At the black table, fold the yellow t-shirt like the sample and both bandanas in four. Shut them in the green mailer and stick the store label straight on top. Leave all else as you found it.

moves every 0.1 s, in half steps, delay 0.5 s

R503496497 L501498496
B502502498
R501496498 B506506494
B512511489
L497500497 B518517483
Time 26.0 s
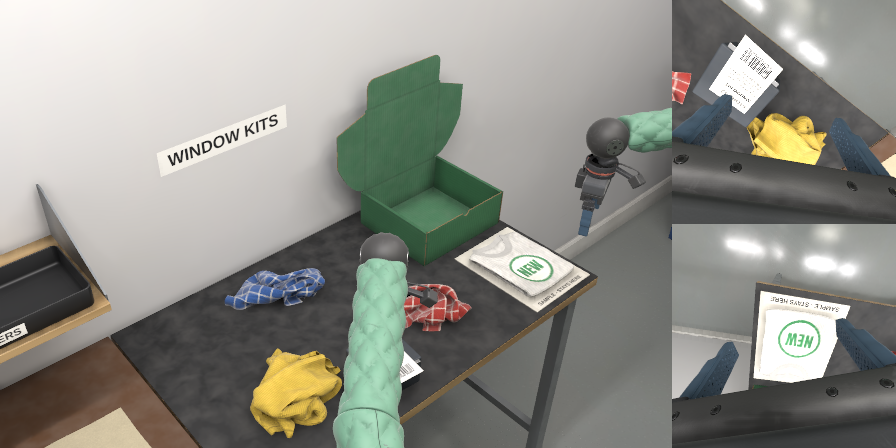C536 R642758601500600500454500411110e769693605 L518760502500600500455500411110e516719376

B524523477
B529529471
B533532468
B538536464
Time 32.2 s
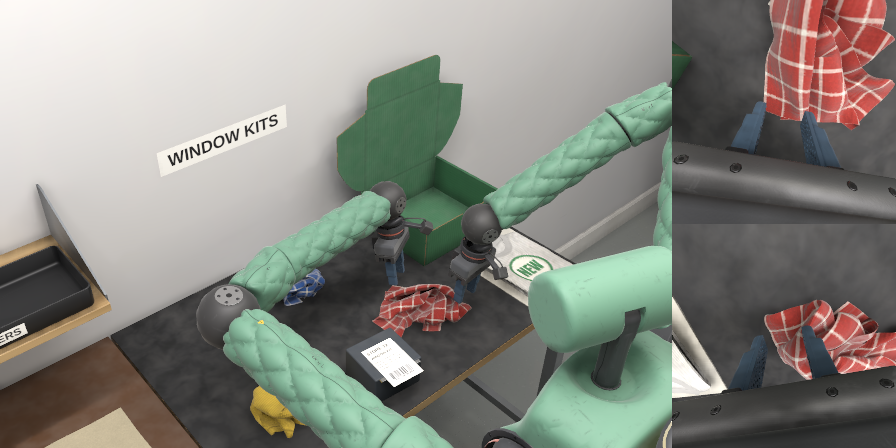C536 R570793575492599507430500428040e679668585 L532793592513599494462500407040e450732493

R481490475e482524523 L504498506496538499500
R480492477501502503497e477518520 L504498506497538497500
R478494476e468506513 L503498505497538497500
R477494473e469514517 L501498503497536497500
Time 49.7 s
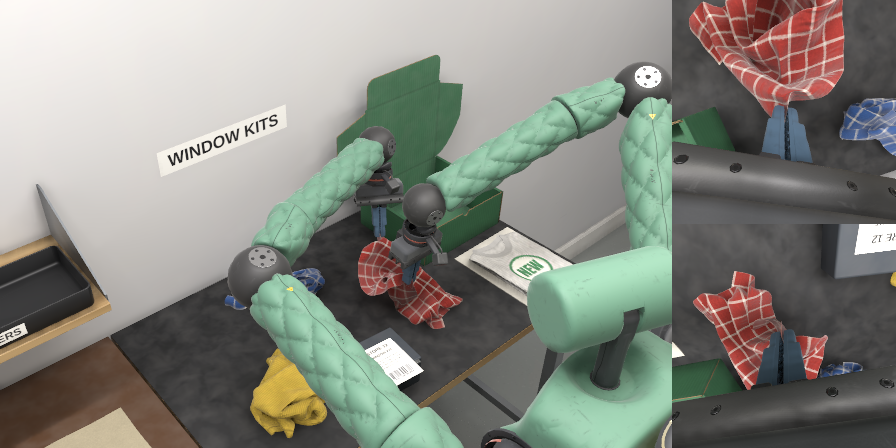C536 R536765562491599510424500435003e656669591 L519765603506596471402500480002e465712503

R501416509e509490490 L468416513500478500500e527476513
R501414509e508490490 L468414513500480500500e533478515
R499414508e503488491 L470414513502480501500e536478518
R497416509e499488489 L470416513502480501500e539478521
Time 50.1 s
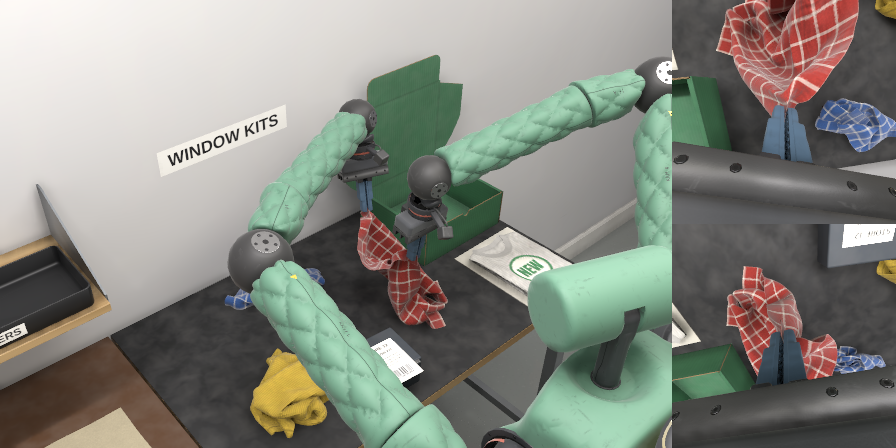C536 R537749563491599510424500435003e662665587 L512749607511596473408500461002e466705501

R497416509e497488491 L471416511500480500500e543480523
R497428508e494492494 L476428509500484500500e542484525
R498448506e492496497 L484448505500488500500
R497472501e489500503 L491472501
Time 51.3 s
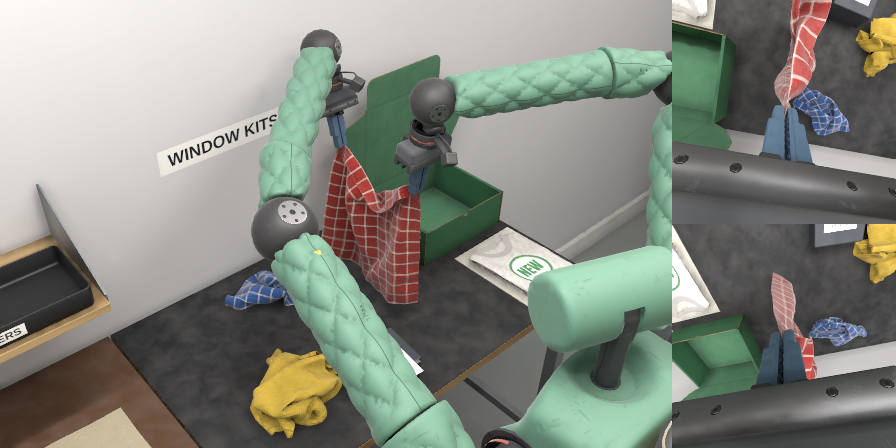C536 R537715568491599510424500435003e667658580 L499715614519596477423500436002e477691503

hold
R499498497
hold
hold
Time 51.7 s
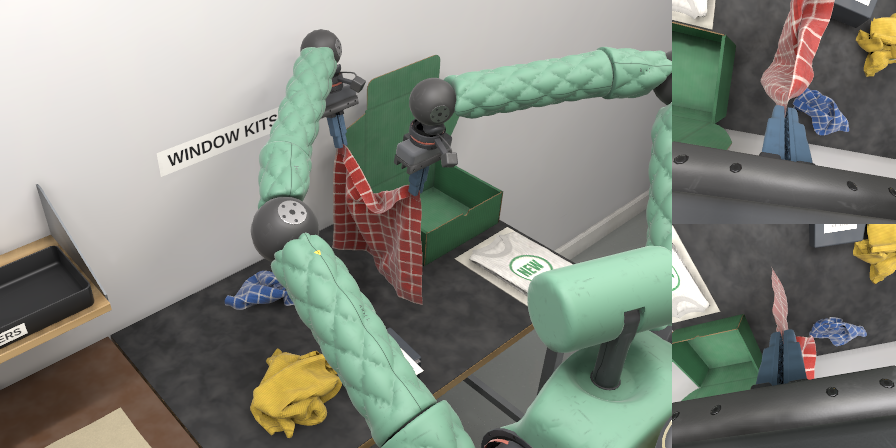C536 R537715568491599510424500435003e667658580 L499714614519596478423500436002e476691503

hold
hold
hold
hold
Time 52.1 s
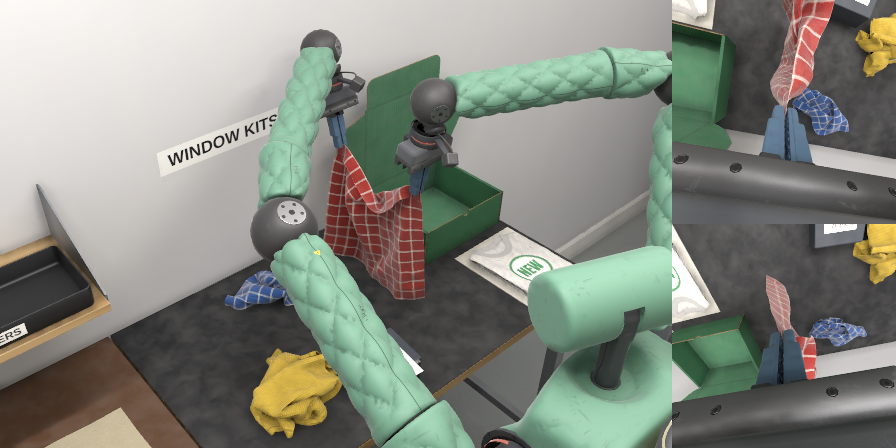C536 R537715568491599510424500435003e667658580 L499714614519596478423500436002e476691503

hold
hold
hold
hold
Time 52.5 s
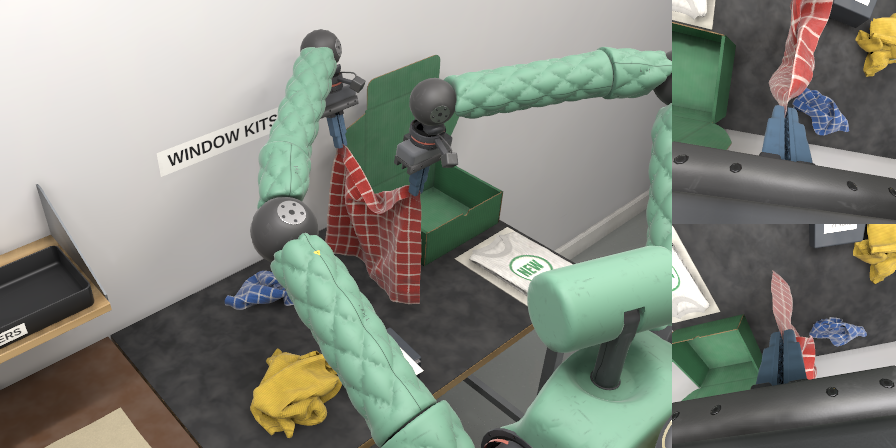C536 R537715568491599510424500435003e667658580 L499714614519596478423500436002e476691503

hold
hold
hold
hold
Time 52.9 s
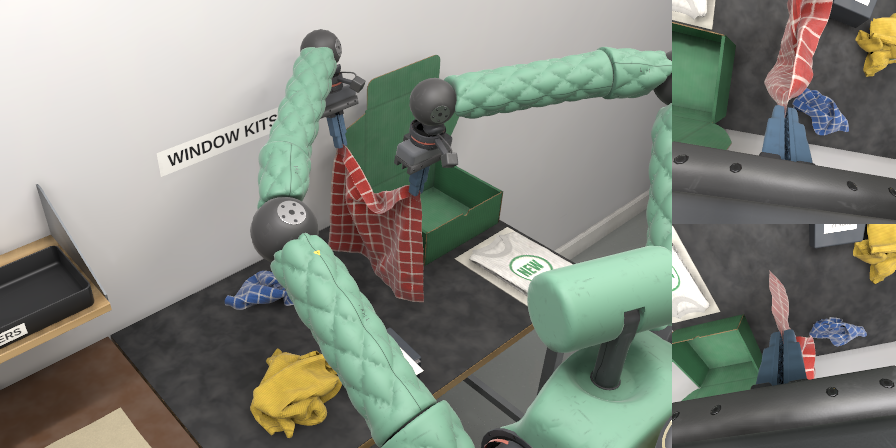C536 R537715568491599510424500435003e667658580 L499714614519596478423500436002e476691503

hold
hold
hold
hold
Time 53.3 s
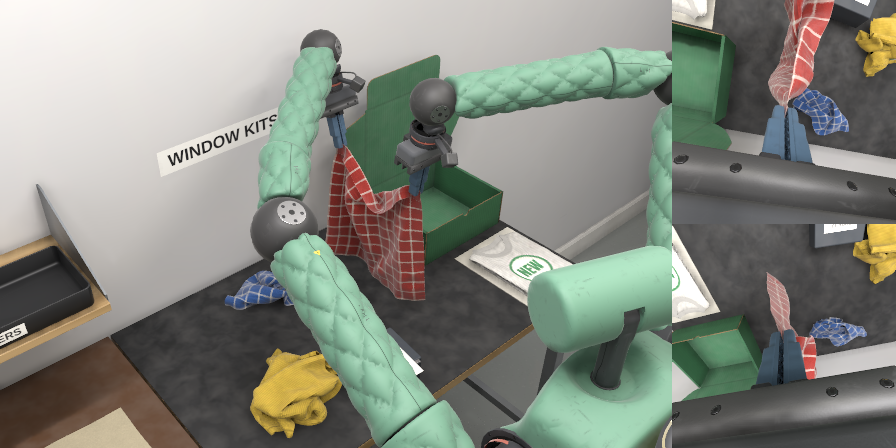C536 R537715568491599510424500435003e667658580 L499714614519596478423500436002e476691503

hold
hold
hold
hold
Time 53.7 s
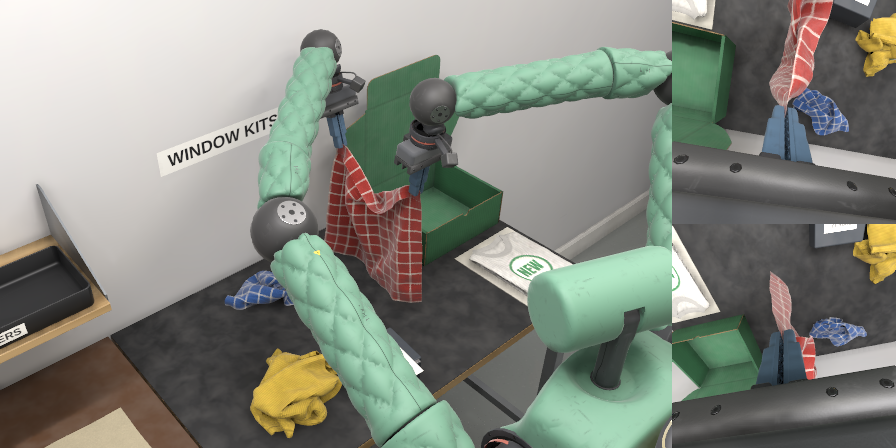C536 R537715568491599510424500435003e667658580 L499714614519596478423500436002e476691503

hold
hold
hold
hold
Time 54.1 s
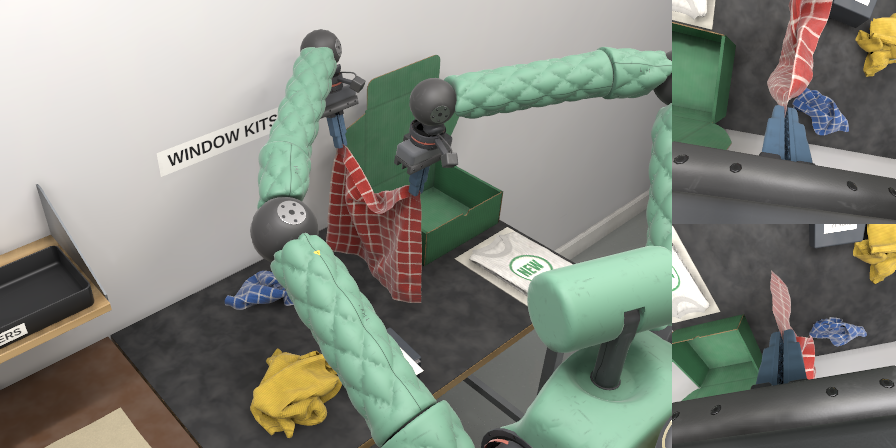C536 R537715568491599510424500435003e667658580 L499714614519596478423500436002e476691503

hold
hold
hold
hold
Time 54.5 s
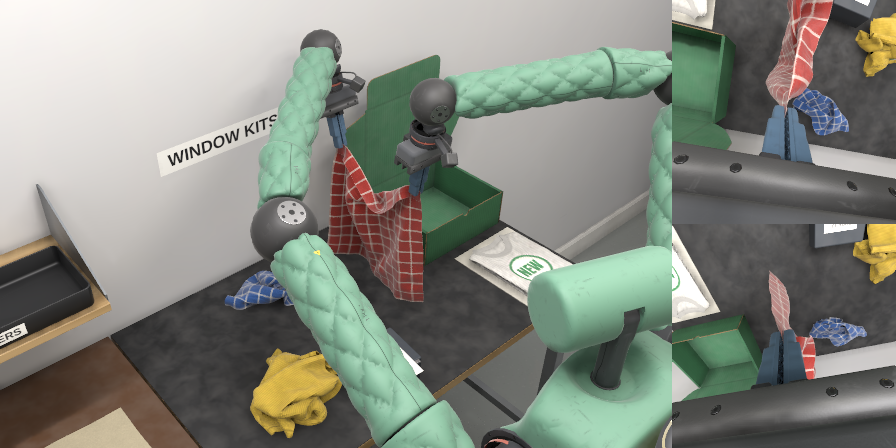C536 R537715568491599510424500435003e667658580 L499714614519596478423500436002e476691503

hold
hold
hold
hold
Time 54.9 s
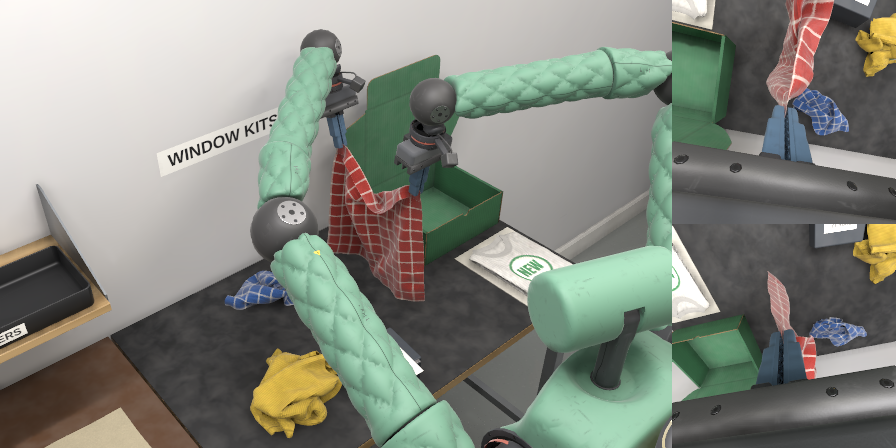C536 R537715568491599510424500435003e667658580 L499714614519596478423500436002e476691503

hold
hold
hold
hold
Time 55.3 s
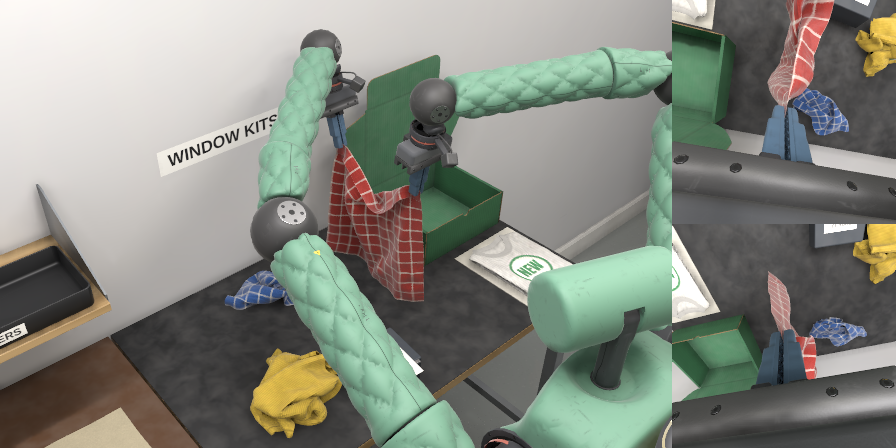C536 R537715568491599510424500435003e667658580 L499714614519596478423500436002e476691503

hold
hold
R506496487 L498496499
R513496479 L492496504
R522494471503500499500 L489496509500498500500
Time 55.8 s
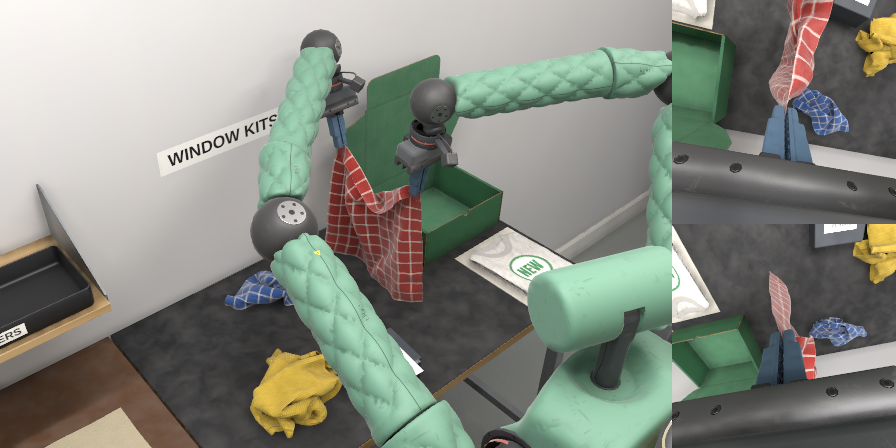C536 R537715568491599510424500435003e667658580 L499714614519596478423500436002e476691503

R528494467e510504501 L486496510
R525494468e509508505 L488498511
R518496477 L489498507
R509498486 L493498502
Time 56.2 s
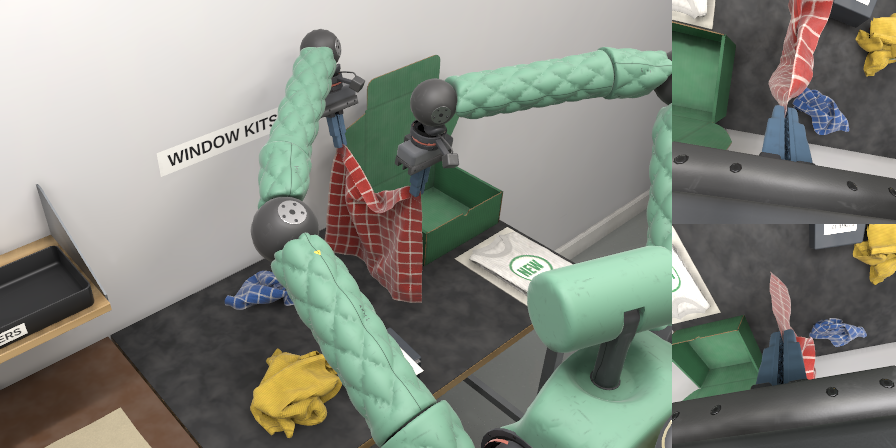C536 R539715566491599510424500435003e668658580 L498714615519596477423500436002e477691504

hold
hold
R499496496
hold
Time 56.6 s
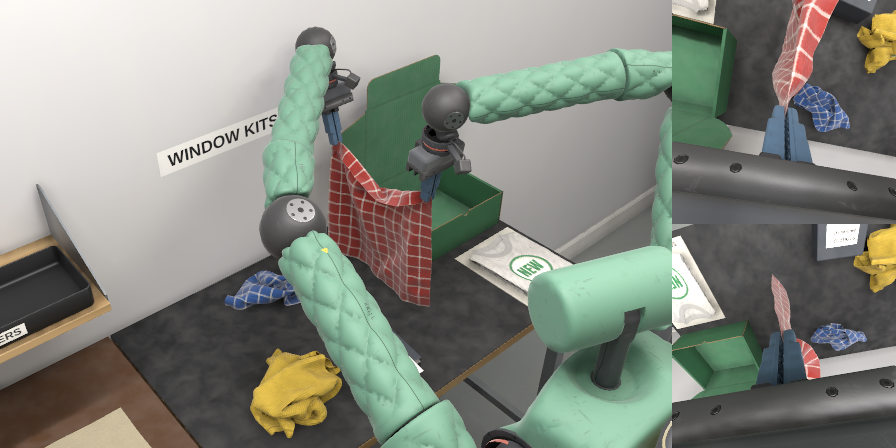C536 R543714561491599511424501435003e672657579 L496714618519596478424500435002e481692506

hold
hold
hold
hold
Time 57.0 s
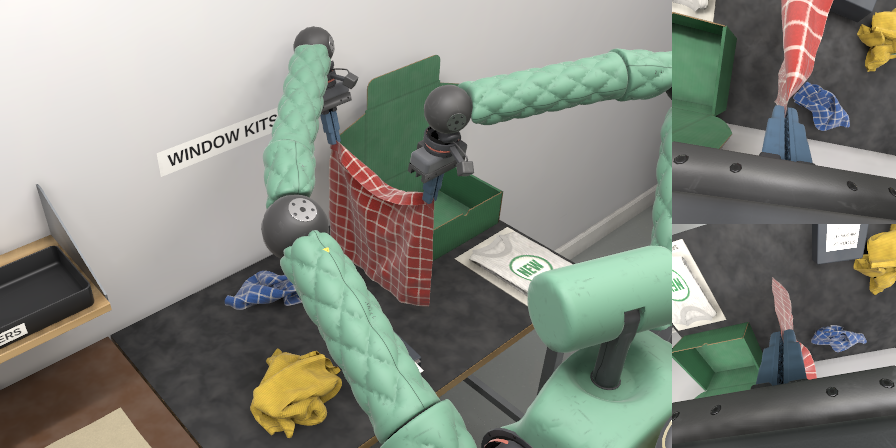C536 R544714560491599511424501435003e672657578 L495714618519596478424500435002e481692507

hold
hold
hold
hold
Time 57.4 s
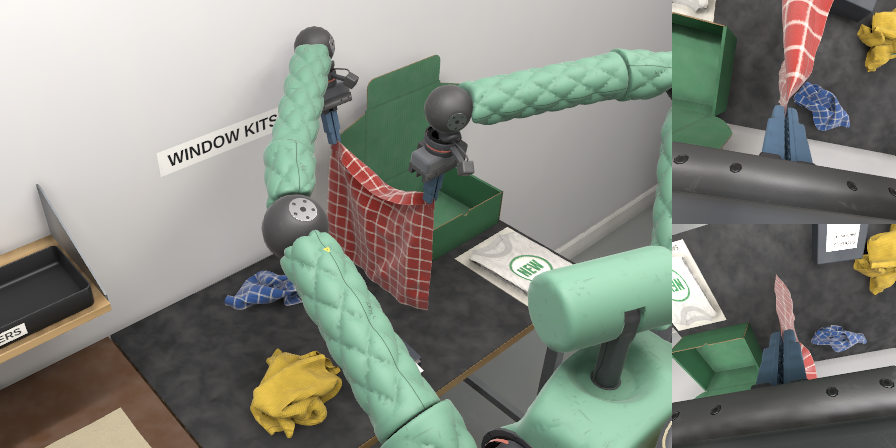C536 R544714560491599511424501435003e672657578 L495714618519596478424500435002e481692507

hold
hold
hold
hold
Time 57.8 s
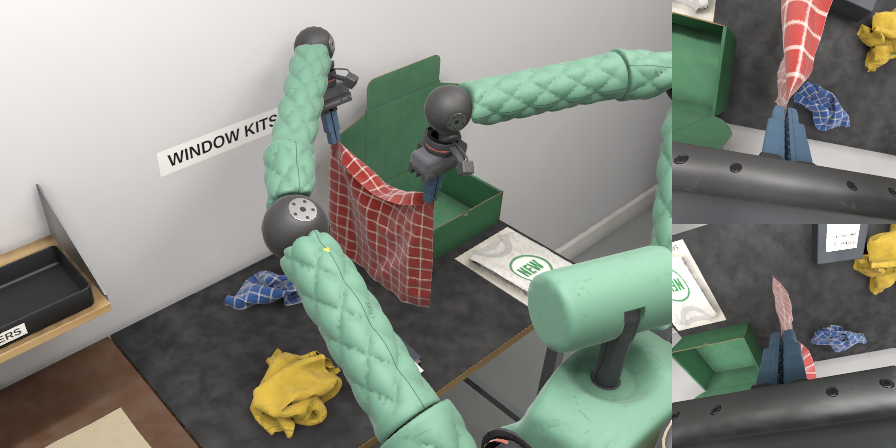C536 R544714560491599511424501435003e672657578 L495714618519596478424500435002e481692507

hold
hold
hold
hold
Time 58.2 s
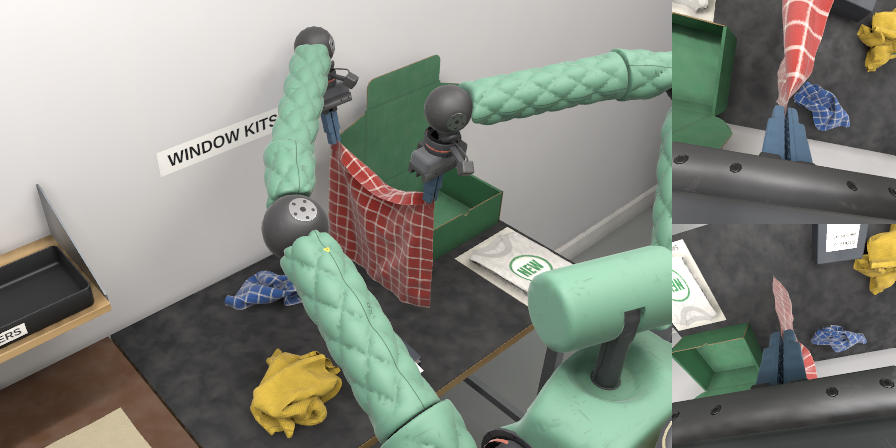C536 R544714560491599511424501435003e672657578 L495714618519596478424500435002e481692507

hold
hold
R496498482 L492498485503500503500
R493500464498500499500 L485502474506500506500
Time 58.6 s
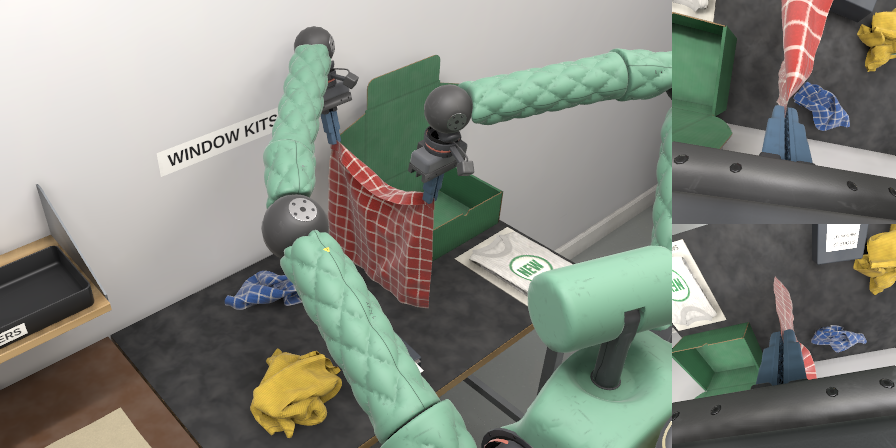C536 R544714560491599511424501435003e672657578 L495714618519596478424500435002e481692507

R490504448 L476504465510500508500
R491510444498500499500 L475510462512500508500
R495516450497502497500 L478516465511500510500
R498520461 L487522477511500510500e469502473
R501524479496500499500e482514517 L496524488510500508500
R504528493 L501526496508500507500
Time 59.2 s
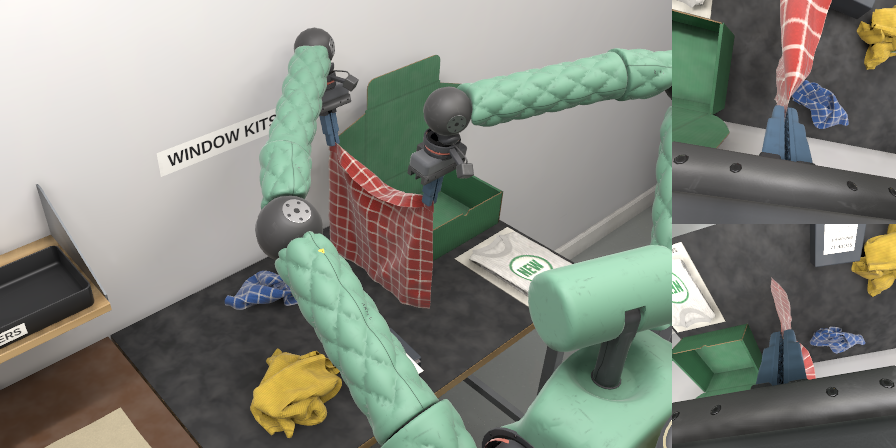C536 R543715556492599510424500436003e670655577 L493715615516597480424500435002e474691501

R511532504 L511532506
R518538510 L515538511
R521542513 L521542513
R522542516e510532527 L524540516
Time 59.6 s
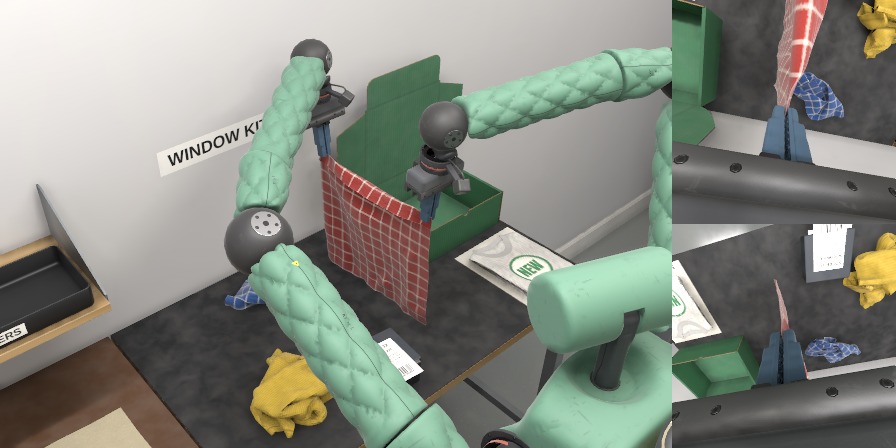C536 R542719547493599509423501436003e666653576 L489719610509599489424500435002e465690492

R527542520e516538528 L527542520
R532540525 L530540523
R535544526 L535544526e530532542
R537544527 L539542530e536530544
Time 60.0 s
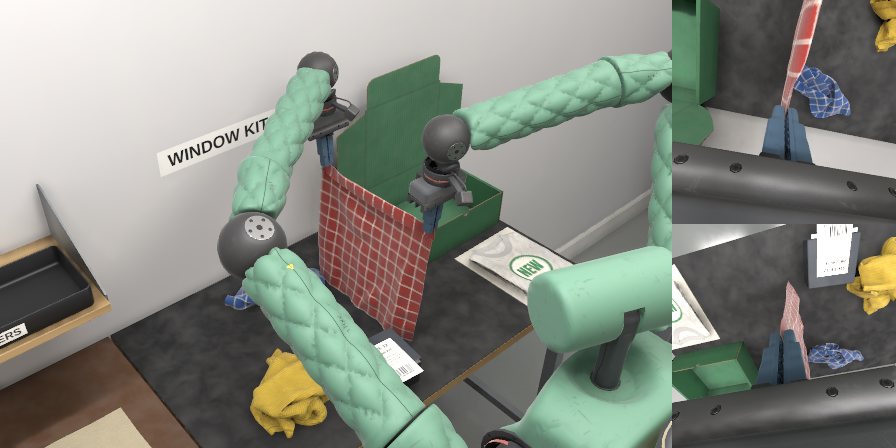C536 R544727549493599508423500436003e669657579 L492727612507599491424500435002e464693494

R541544530 L540544532e539534547
R544544533 L542544533e542538552
R543544535 L544546533e544540551
R544544533 L544544533e547538549
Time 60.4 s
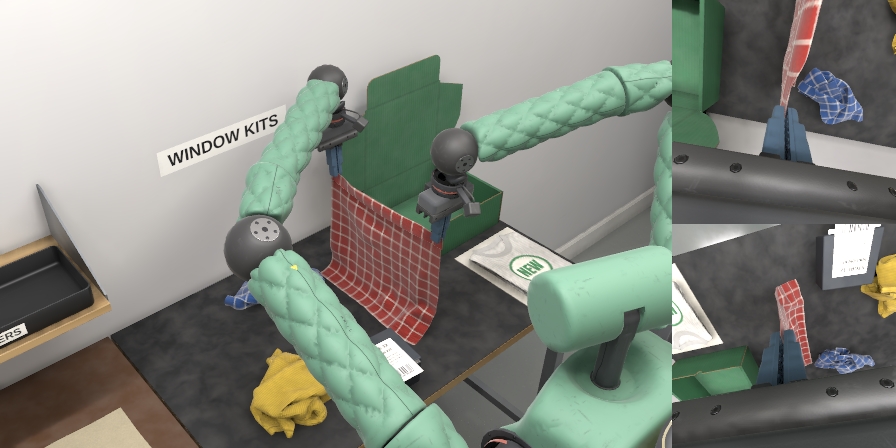C536 R550736554493599508423500436003e675664583 L497736617507599491424500435002e467698499

R542542533 L539542534e549538548
R542544533 L542544533e553538549
R541542530 L538542532
R537540529 L537540529
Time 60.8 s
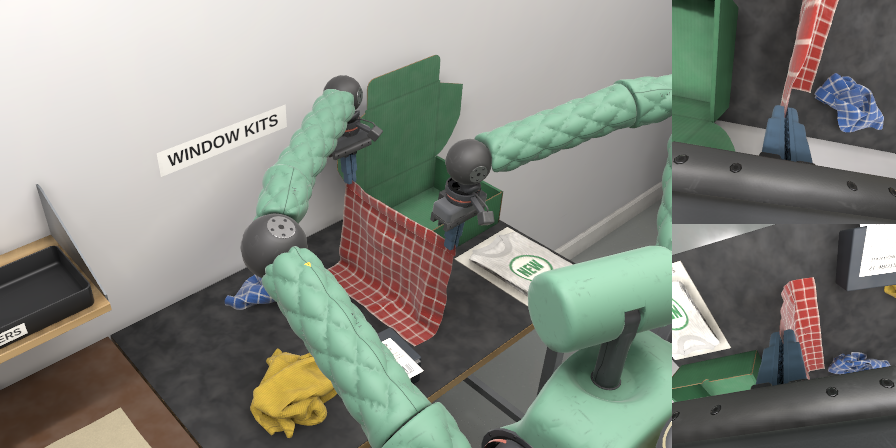C536 R559746561493599508423500436003e685673586 L506746624507599491424500436002e474702506

R534540526 L534540526
R530540523 L530540523
R524538516e522544511 L525536519
R519534513 L518536515
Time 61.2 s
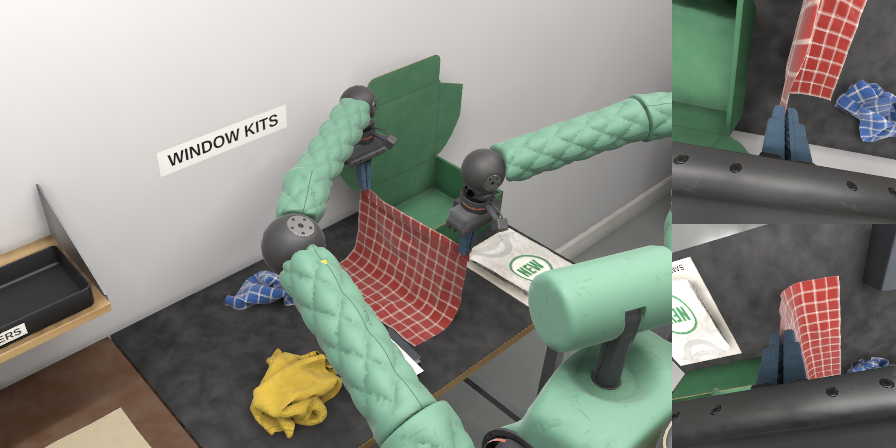C536 R569757570493599508423500436003e695683588 L516757633507599491424499435002e482708514

R512532508 L512532508
R506530502 L506530502
R494526492 L493526489
R483522482 L482524479e490518499
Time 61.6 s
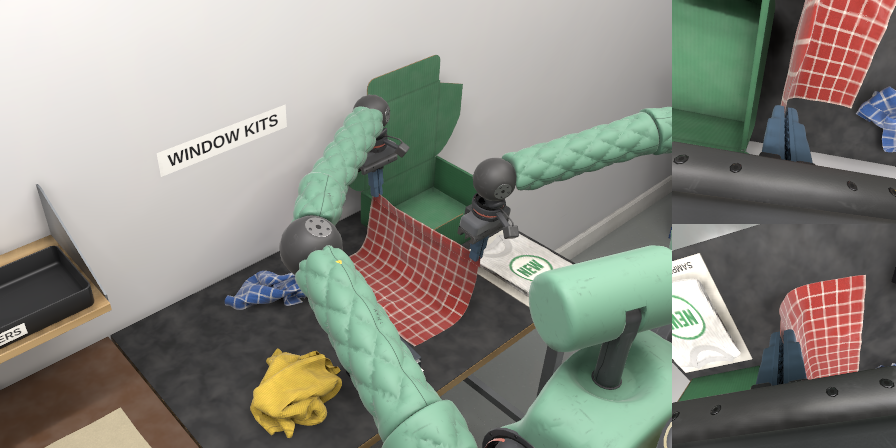C536 R575765575493599508423500436003e702691589 L522765638507599491424500435002e488714519

R473524474 L471522473e481516494
R470524471 L471522473e481520494
R471528472 L471528473e480522491
R471530473 L471530472e477528492
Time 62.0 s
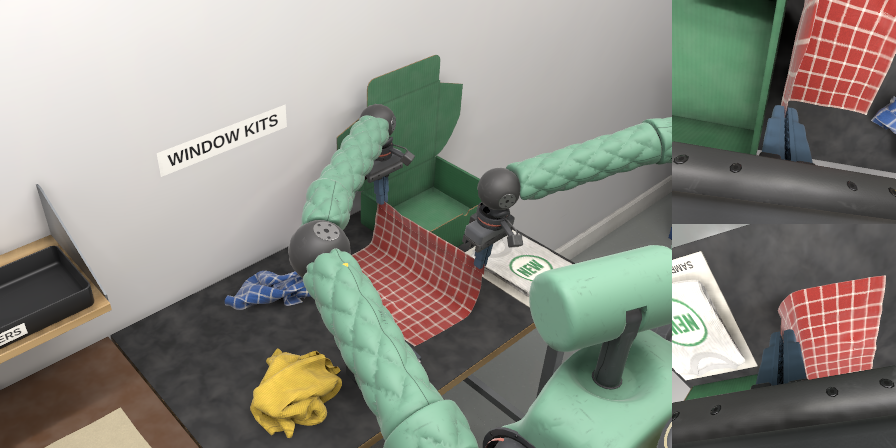C536 R577772576493599508423500436003e702694590 L524772640507599491424500435002e488718520

R471532473 L471530472e476528490
R470534471 L470534471e476528490
R470536469 L468536470e478526491
R468536468 L468538468
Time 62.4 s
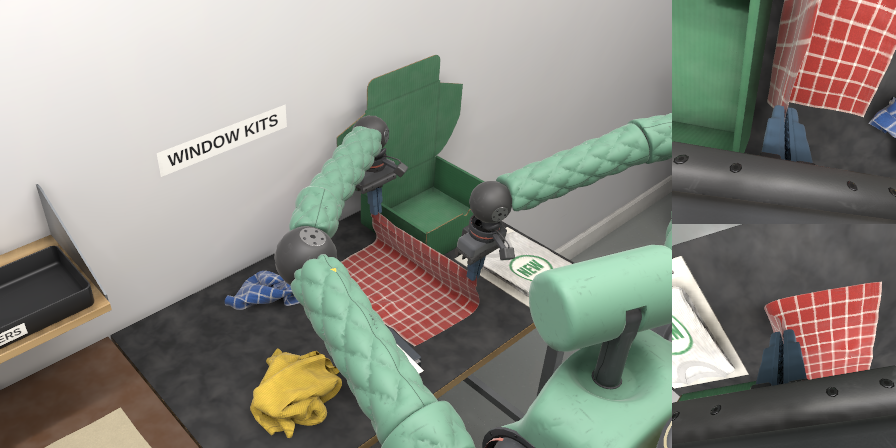C536 R571778572493599508423500436003e693690593 L519778635507599491424500435002e481719516

R473532474 L473532474
R479524480e456514517 L481522481
R491510489e479514512 L491508489
hold
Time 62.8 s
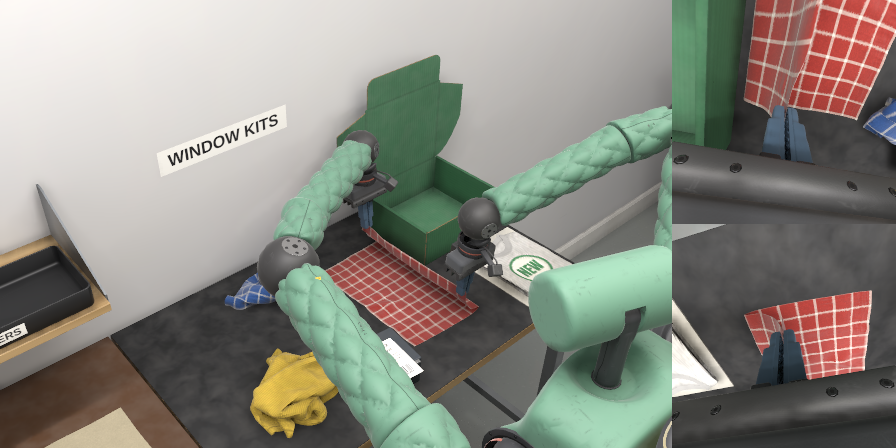C536 R565785567493599508423500436003e681688596 L513785630507599491424500436002e473721511

hold
hold
L499498497
hold
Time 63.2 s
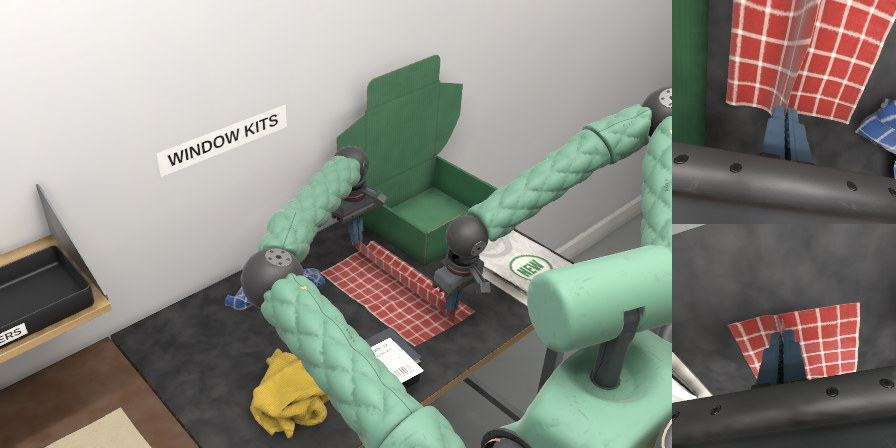C536 R560792562493599508423500436003e672688599 L507792626507599491424500436002e468724508

R498498499 L498498499
L498498499
hold
hold
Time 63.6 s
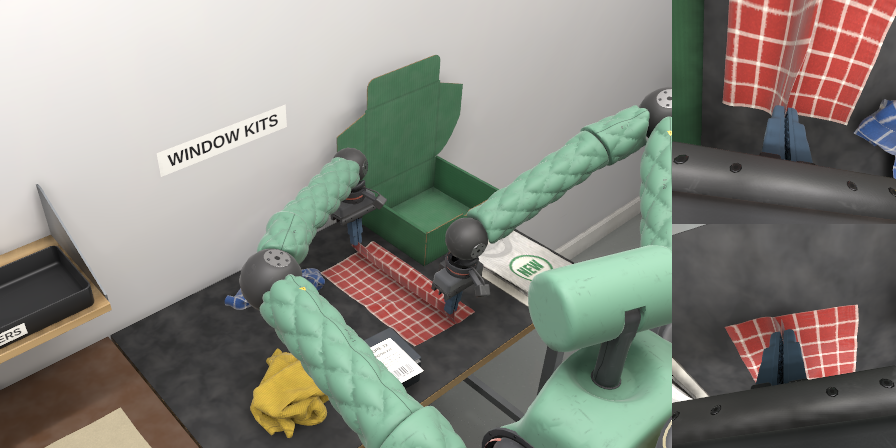C536 R560792562493599508423500436003e672688599 L507792625507599491424500435002e468724508

hold
R494500494 L494500492
R489504490 L489504488
R482510485 L483508482
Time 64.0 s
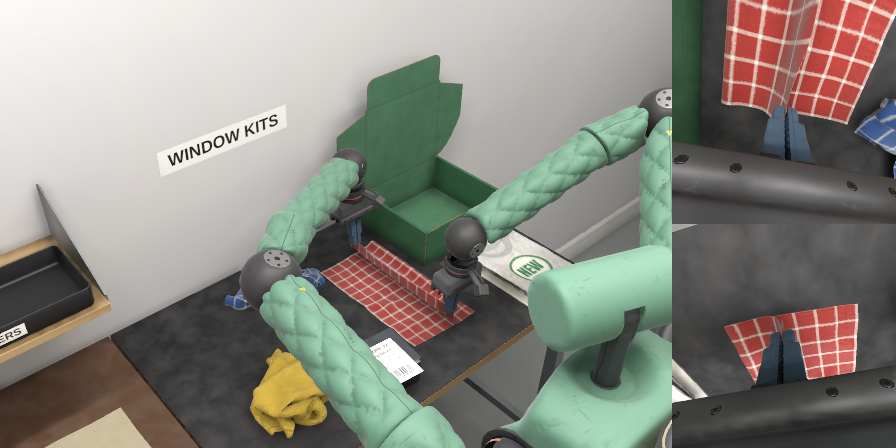C536 R560792562493599508423500436003e672688599 L507792626507599491424500435002e468724509

R478514482 L480512479
R475516479 L478516476
R475518479 L478516476
R477518480 L480516479e491516495
R479518480 L480516479e492516497
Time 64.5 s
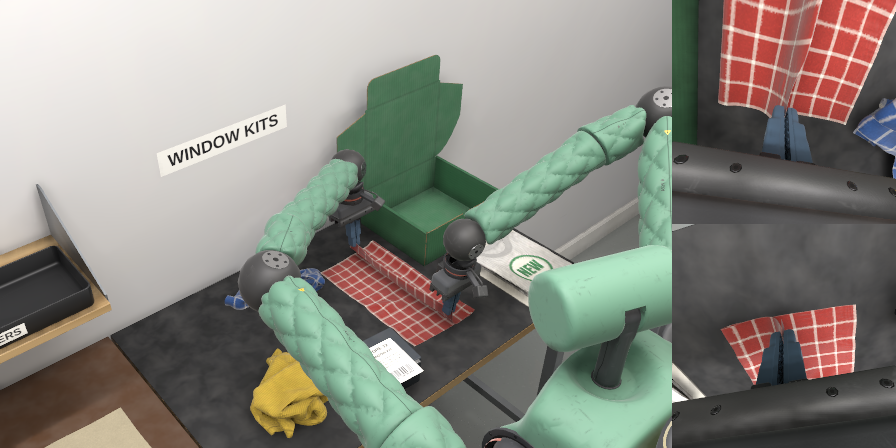C536 R558793561493599508423500436003e668687599 L506793624507599491424500436002e466725507

R481518481 L482516479e492520497
R481520481 L479518480e491522495
R485514482 L484516484
R490510486 L489510488
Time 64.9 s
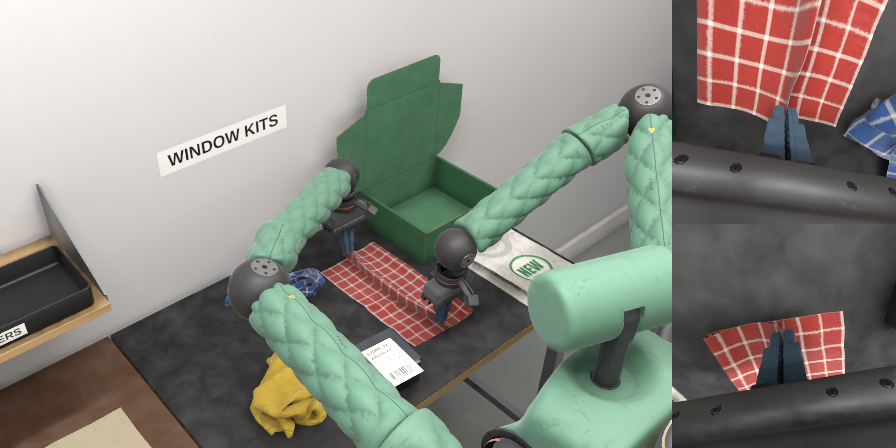C536 R553797558493599508423500436003e658686600 L501797620507599491424500435002e461726503

R496504492 L496504492
hold
R499498497
hold
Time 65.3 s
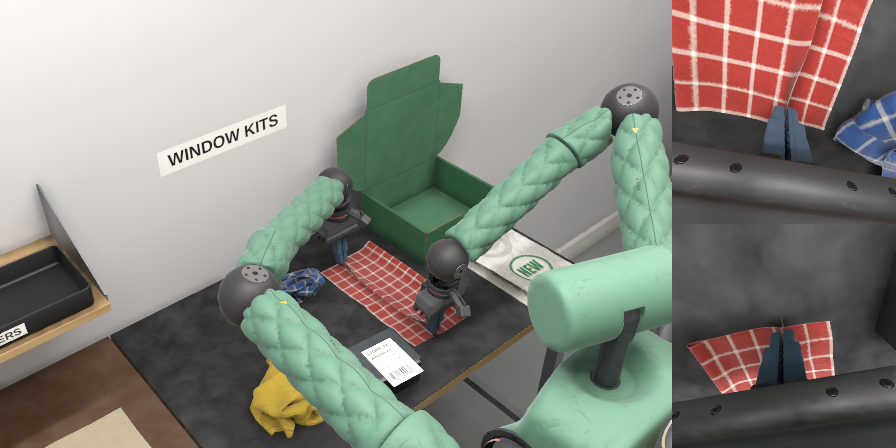C536 R549802554493599508423500436003e650687601 L497802616507599491424500435002e458727500

hold
hold
hold
L499494496
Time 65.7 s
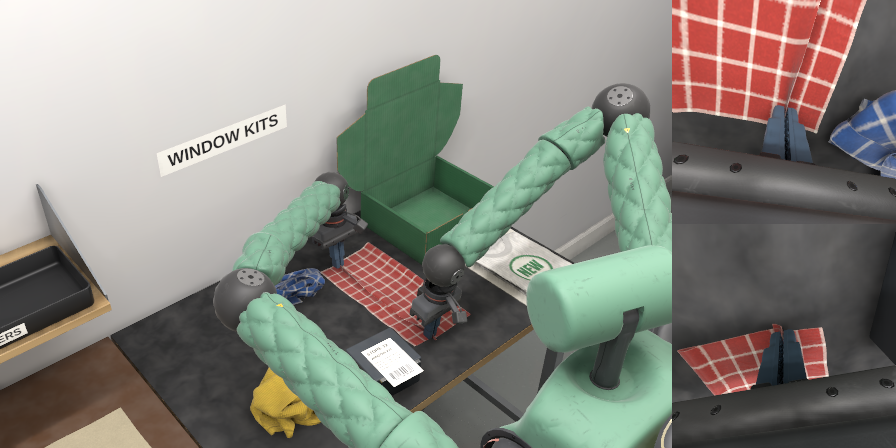C536 R548803554493599508423500436003e649687602 L496803616507599491424500435002e457728500

hold
hold
hold
R499498496500500500505 L499498497500500500505
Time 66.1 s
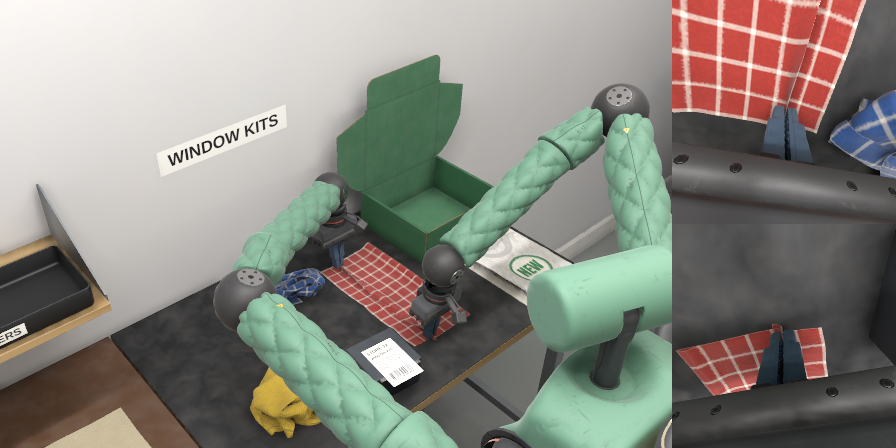C536 R548803554493599508423500436003e649687602 L496803616507599491424500435002e457728500

R496498494500500500511e494514506 L496498494500500500511
R494496492e488512504 L492498491
R492496491500500500509e484510503 L490498491500500500520
R490496491e482504503 L492496491
R492498491500500500508e484506503 L492498491500500500508
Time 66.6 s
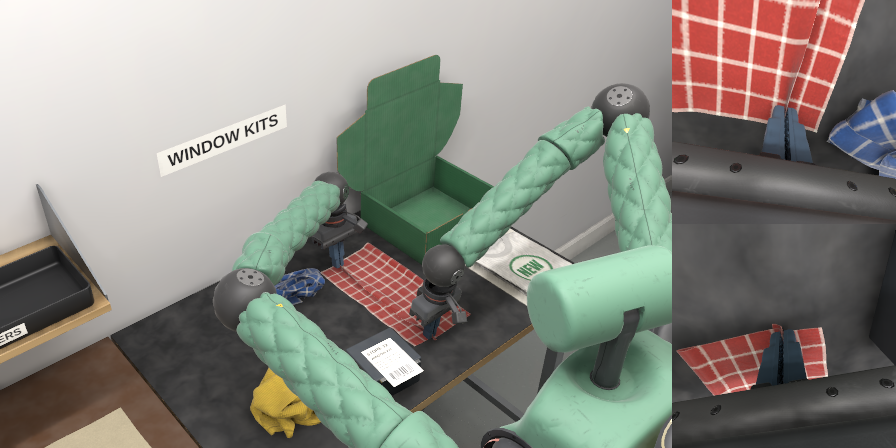C536 R548803553493599508423500436003e649687602 L496803616507599491424500435002e457728500

R494498492e486508504 L494496492
R494496492500500500506e488510504 L494496492500500500507
R496494494 L496494494
R496488494 L496488494
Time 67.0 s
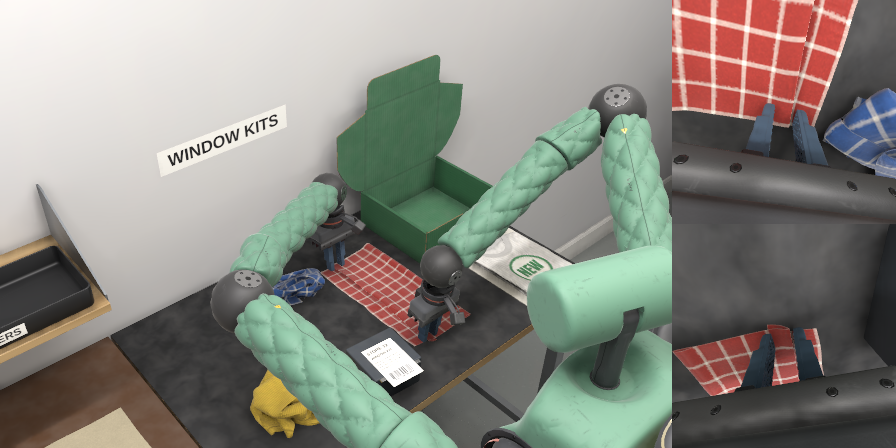C536 R546803552493599508423500436030e646687602 L494803614507599491424500436030e456728498

R497468495 L497466495
R497448495500500500504 L499446496502500501503
R499446496 L499444496e509480505
R499456496 L499456496
